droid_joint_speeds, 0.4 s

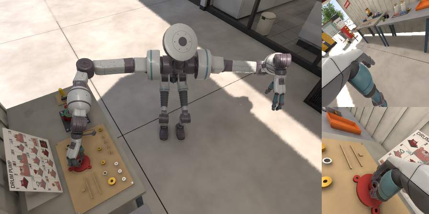R joints -12 105 40 90 72 -49 46, 793 -661 37, 5 -2 -100, 92 -40 6, 25, tips 21 34 153, 34 80 155, 9 81 155. L joints 8 79 71 118 88 -97 17, 508 568 259, 0 0 -100, -100 0 0, 119, tips 21 14 152, 30 -130 154, 6 -130 154. Torso joints 270. Base. Camera 1401 -158 1230, -66 1 -75, 2 100 0

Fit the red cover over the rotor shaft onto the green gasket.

[0.00, 0.00, 0.00, 0.00, 0.00, 0.00, 0.00, 0.94, 0.010, 0.065, -0.030, -0.006, -0.034, -0.013, -0.002, -0.035, -0.016, 0.00, 0.00, 0.00, 0.00, 0.00, 0.00, 0.00, 0.00, 0.000, 0.000, 0.000, 0.000, 0.000, 0.000, 0.000, 0.000, 0.000, 0.000, 0.000, 0.000, 0.000]
